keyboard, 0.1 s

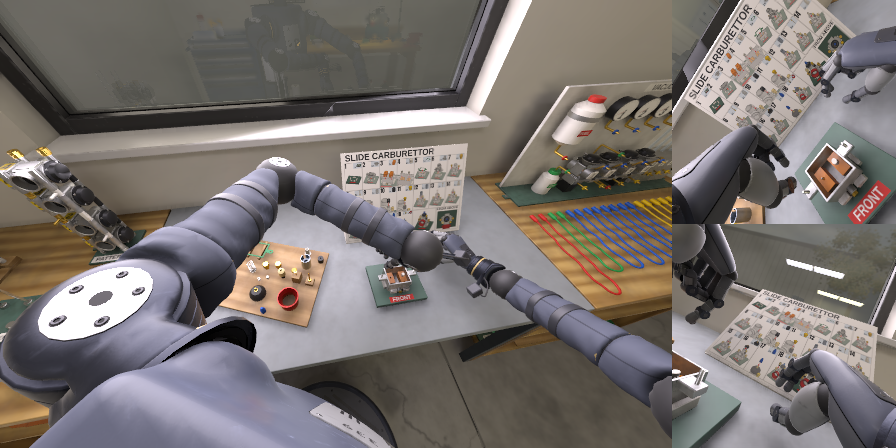R 288 584 419, -52 72 47, -24 -64 73, 23, tips 15 28 124, 23 65 125, 6 66 125, -10 41 66, -22 39 59. L 140 523 338, -17 99 2, -7 0 -100, 6, tips 15 -32 124, 16 -62 125, 7 -43 72, -10 -42 63, -22 -40 58. Base. Head 32 48. Camera 632, 0 74 67, 100 0 0

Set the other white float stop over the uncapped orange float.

R> x1 L> a17 f2 w15 e1 z3 little 0 0 1
